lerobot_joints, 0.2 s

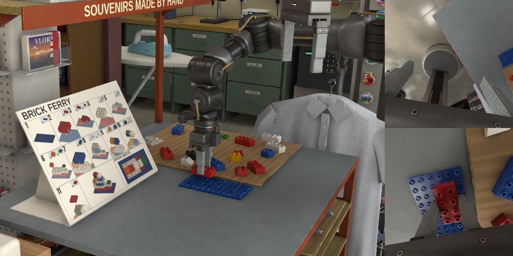R joints 87 59 -110 94 -68 -3 -11, 480 -465 45, 0 0 -100, -70 -72 1, 30. L joints 155 -7 -136 95 -25 60 -159, 458 6 447, 0 0 -100, 0 -100 0, 110. Torso joints 775. Base. Camera 992 965 639, -30 -91 -30, -95 30 3
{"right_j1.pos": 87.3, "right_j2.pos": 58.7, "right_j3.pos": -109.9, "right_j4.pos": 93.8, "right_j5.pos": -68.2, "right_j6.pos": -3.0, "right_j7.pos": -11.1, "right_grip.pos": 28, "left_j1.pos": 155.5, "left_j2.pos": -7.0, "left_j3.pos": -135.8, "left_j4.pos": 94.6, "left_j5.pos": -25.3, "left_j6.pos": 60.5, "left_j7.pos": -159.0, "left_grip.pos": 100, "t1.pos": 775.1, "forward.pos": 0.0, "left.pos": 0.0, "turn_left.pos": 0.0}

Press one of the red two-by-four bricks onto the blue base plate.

{"right_j1.pos": 87.0, "right_j2.pos": 58.6, "right_j3.pos": -109.9, "right_j4.pos": 94.0, "right_j5.pos": -67.8, "right_j6.pos": -3.2, "right_j7.pos": -10.8, "right_grip.pos": 17, "left_j1.pos": 155.5, "left_j2.pos": -6.9, "left_j3.pos": -135.8, "left_j4.pos": 94.7, "left_j5.pos": -25.3, "left_j6.pos": 60.5, "left_j7.pos": -159.0, "left_grip.pos": 100, "t1.pos": 775.1, "forward.pos": 0.0, "left.pos": 0.0, "turn_left.pos": 0.0}
